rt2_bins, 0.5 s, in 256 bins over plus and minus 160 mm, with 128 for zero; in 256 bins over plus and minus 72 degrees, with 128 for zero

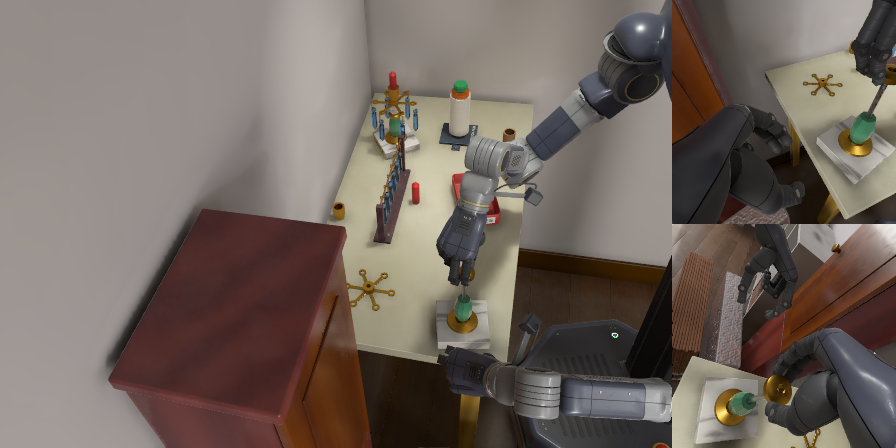R 457 78 201, 1 0 -100, 54 84 1, 29, tips 15 22 124, 24 66 126, 6 66 125, -10 42 56, -22 42 51. L 474 242 142, -20 -50 -84, -92 38 -1, 43, tips 15 -18 124, 24 -76 125, 6 -76 125, -10 -40 66, -22 -39 60. Base. Camera 645 855 1215, 5 -68 -73, -99 5 -11

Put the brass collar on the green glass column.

0 128 127 101 129 127 128 219 128 128 128 128 128 128 128 128 128 128 128 128 128 128 128 128 128 128 128 128 128 140 128 128 128 128 128 128 128 128 128 128 128 128 128 128 128 128 128 128
